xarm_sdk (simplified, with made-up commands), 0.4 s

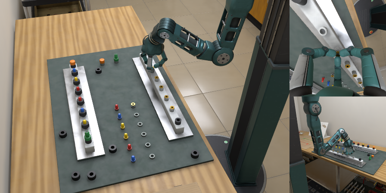R 399 -46 935, 0 0 -100, -68 73 0, 11, tips 0 -14 136, 12 7 136, -12 7 137. Base. Camera 468 1140 1804, -2 -75 -66, -100 3 0
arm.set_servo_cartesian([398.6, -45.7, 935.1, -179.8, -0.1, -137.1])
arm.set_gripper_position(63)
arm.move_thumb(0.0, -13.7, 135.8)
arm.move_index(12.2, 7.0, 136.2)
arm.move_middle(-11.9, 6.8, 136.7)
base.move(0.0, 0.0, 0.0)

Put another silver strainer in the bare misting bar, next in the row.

arm.set_servo_cartesian([398.6, -45.7, 929.1, -179.7, -0.1, -137.1])
arm.set_gripper_position(0)
arm.move_thumb(0.0, -11.5, 134.4)
arm.move_index(8.0, 4.9, 133.0)
arm.move_middle(-8.0, 3.9, 134.2)
base.move(-0.1, 0.0, 0.0)
